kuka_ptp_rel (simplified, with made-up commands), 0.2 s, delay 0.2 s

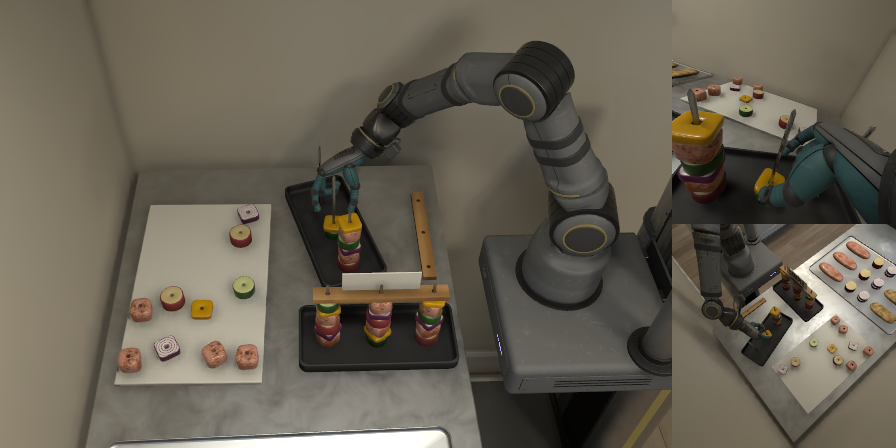R joints 11 22 -33 117 76 55 -78, 448 -138 74, 5 50 -87, 99 -11 0, 30, tips 13 10 105, 13 69 105, 6 36 58. Torso joints 532. Base. Camera 486 774 1055, -3 -66 -75, -100 3 1

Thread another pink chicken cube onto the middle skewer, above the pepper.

PTP_REL {A1 -3.92, A2 -9.23, A3 2.69, A4 2.74, A5 -10.48, A6 -10.51, A7 18.46}
GRIP(31.5)
SET_middle({middle_x 0.0, middle_y 0.0, middle_z 1.0})
